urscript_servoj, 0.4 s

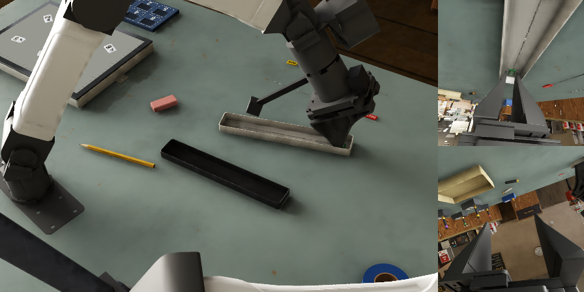R joints -37 -43 143 36 45 -26, 288 -338 133, 81 28 -51, -22 96 17, 75. L joints 34 35 86 32 74 -27, 451 4 15, 22 -47 -85, 91 42 0, 15. Camera -125 -363 675, 47 53 -70, 71 -70 -6
servoj([-0.6488, -0.7450, 2.5045, 0.6342, 0.7784, -0.4591]) # right
rq_move(0) # right
servoj([0.5927, 0.6064, 1.4976, 0.5570, 1.2957, -0.4729]) # left
rq_move(204) # left

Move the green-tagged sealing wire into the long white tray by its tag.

servoj([0.5926, 0.5930, 1.4103, 0.6813, 1.2956, -0.4729]) # left
